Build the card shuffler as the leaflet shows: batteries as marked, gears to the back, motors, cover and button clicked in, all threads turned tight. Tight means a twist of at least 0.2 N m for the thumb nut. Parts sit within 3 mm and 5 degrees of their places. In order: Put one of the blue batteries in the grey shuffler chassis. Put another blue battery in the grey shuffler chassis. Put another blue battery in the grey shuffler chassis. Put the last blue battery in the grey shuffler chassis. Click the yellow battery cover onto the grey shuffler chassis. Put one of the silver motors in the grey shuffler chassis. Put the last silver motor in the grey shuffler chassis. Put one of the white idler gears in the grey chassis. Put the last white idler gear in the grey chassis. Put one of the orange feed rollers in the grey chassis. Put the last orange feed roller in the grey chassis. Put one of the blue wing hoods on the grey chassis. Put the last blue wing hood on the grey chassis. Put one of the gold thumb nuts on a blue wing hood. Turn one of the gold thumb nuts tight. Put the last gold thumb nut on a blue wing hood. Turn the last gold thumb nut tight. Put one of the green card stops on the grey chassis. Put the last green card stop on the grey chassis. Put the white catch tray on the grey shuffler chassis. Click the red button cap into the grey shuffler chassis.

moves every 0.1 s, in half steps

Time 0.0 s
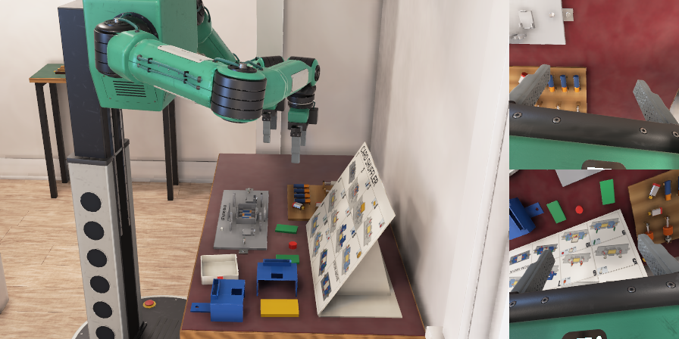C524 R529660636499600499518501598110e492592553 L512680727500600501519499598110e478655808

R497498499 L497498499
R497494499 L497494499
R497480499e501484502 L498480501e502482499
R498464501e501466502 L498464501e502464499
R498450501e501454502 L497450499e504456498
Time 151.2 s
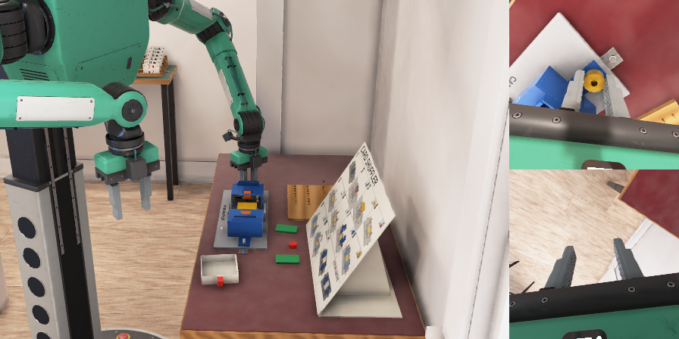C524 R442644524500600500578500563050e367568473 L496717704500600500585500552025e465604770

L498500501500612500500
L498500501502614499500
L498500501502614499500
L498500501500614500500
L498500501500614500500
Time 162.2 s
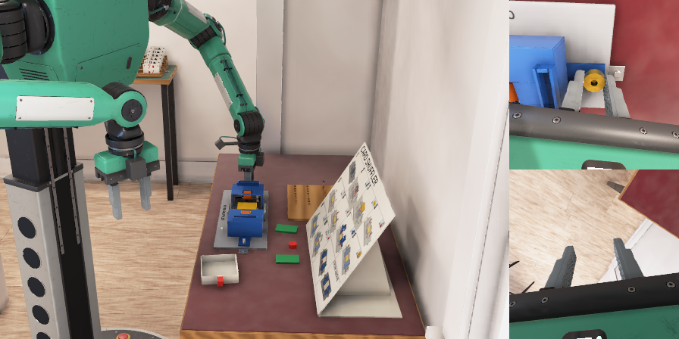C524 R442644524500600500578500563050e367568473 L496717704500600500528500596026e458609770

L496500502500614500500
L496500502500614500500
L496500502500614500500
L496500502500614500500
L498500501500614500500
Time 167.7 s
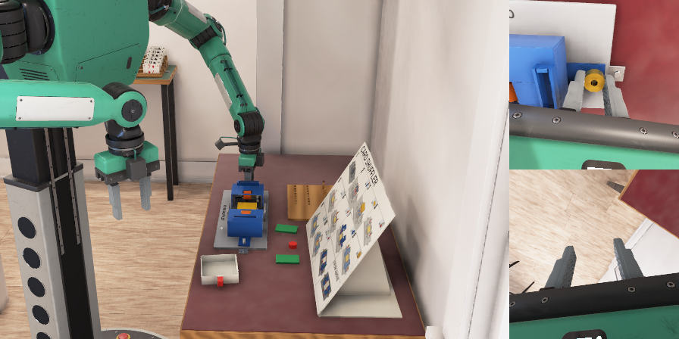C524 R442644524500600500578500563050e367568473 L496718704500600500527500596024e458609770

L496500502500616500500
L496500502500616500500
L496498502500614500500
L496498502500614500500
L496498502500614500500
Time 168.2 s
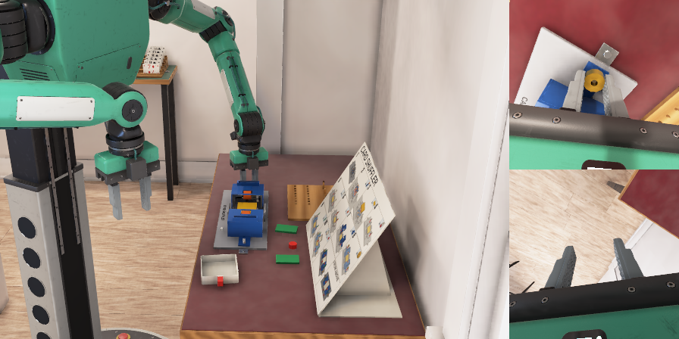C524 R442644524500600500578500563050e367568473 L496718704500600500597500524024e467603769

L497498503500614500500
L499498503500614500500
L499498503500612500500
L499498503502614499500
L499498503501614497500
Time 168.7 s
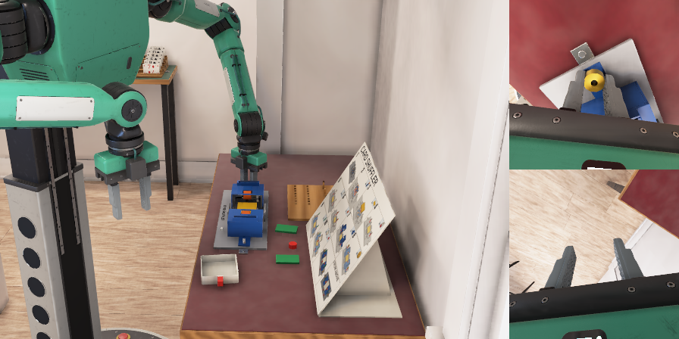C524 R442644524500600500578500563050e367568473 L496718704500600500569500427024e472600768

L499498503499614498500
L501498502500614500500
L501498502500614500500
L501498502499614498500
L501498502499614498500
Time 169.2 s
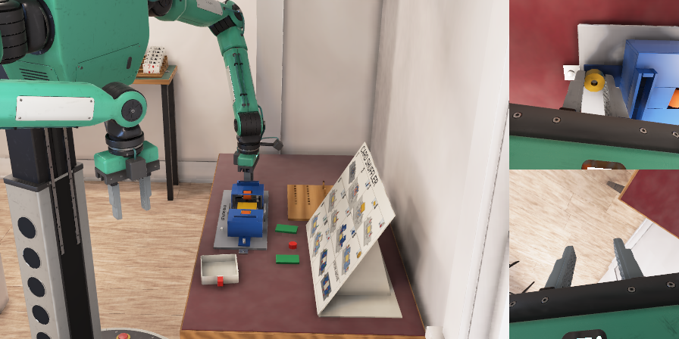C524 R442644524500600500578500563050e367568473 L496718704500600500472500404024e475597767

L501498502499614498500
L502498499499606498500
L502498499499568498500
L502498499499524498500
hold
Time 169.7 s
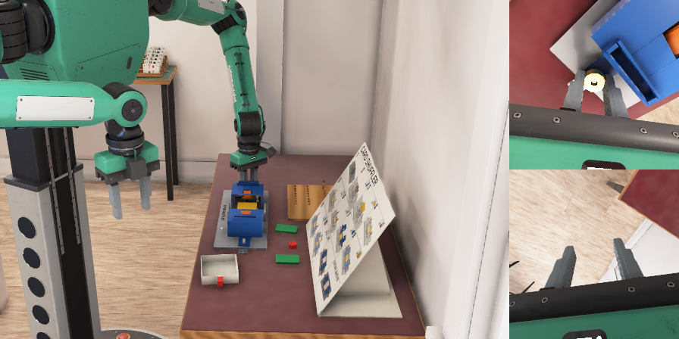C524 R442644524500600500578500563050e367568473 L496718705500600500421500438024e477596766

hold
L500498500500500500510
L500498500500500500507
hold
hold
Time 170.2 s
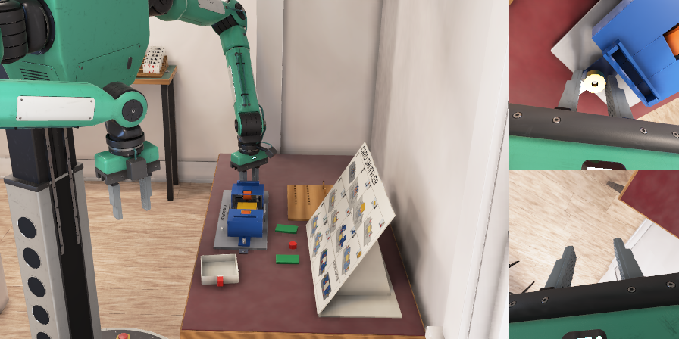C524 R442644524500600500578500563050e367568473 L496718705499600500421500438031e477596766

L498498501499474498500
L498498501499430498500
L497500499500398500500
L496500500500388500500
L498498501500388500500
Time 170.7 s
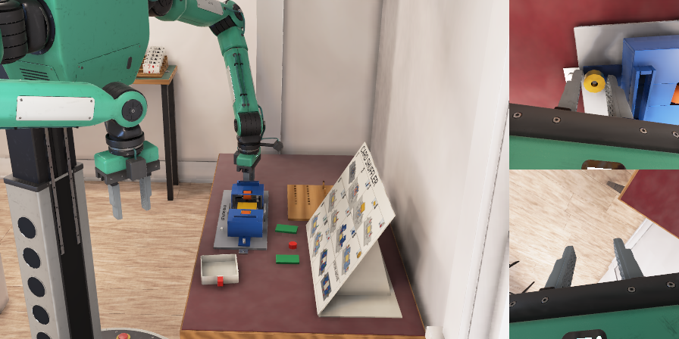C524 R442644524500600500578500563050e367568473 L496718705500600500484500401031e476597767

L498498501500388500500
L497500499500388500500
L497500499500388500500
L498498501500388500500
L498498501500388500500
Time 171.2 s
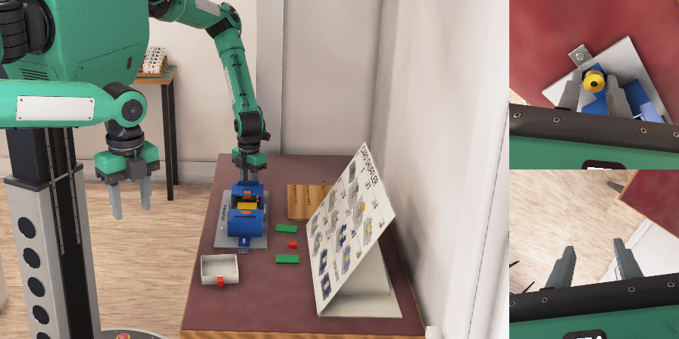C524 R442644524500600500578500563050e367568473 L496718704500600500577500436031e472599768

L498498501500388500500
L498498501500386500500
L497500499500388500500
L497500499500388500500
L498498501499388498500
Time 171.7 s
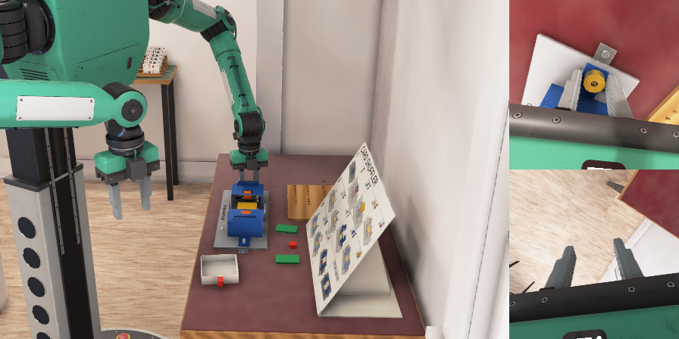C524 R442644524500600500578500563050e367568473 L496718704500600500594500534031e468602769

L498498501499388498500e471520504
L498500501500388500500
L498500501500388500500
L498498501500386500500
L498498501500388500500
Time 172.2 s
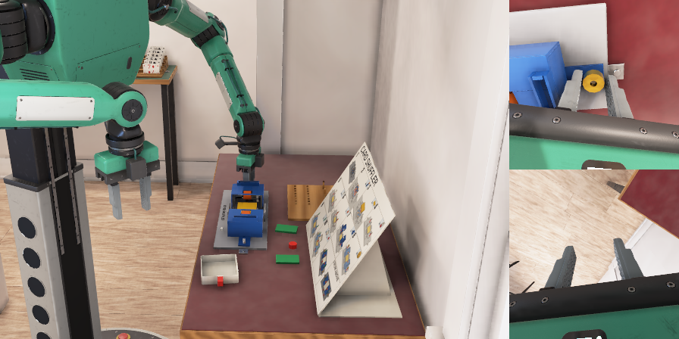C524 R442644524500600500578500563050e367568473 L496718704500600500518500598031e460608770

L498498501500388500500
L498500501500388500500
L498500501500390500500
L498498501499388498500
L499498503501396497500
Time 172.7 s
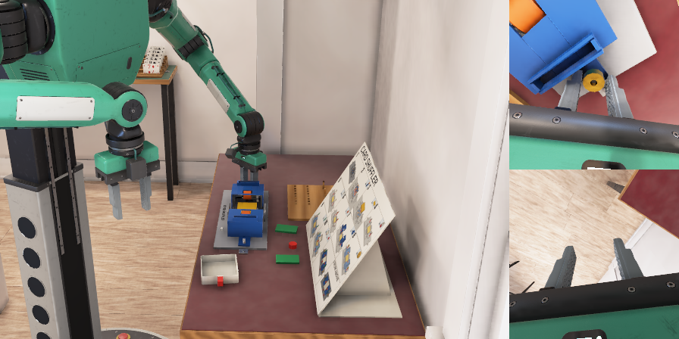C524 R442644524500600500578500563050e367568473 L496718704500600500425500566031e446617769

L496500502502416499500
L498500501500444500482
L498498501500474500500
hold
hold
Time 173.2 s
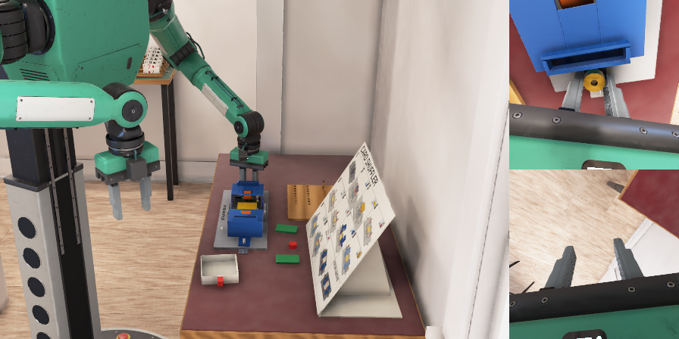C524 R442644524500600500578500563050e367568473 L496718704500600500407500536025e438624766

L496500502500516500500
L496500502500544500500e533474512
L496498502500574500500
L498498501500596500500
L498498501500610500500
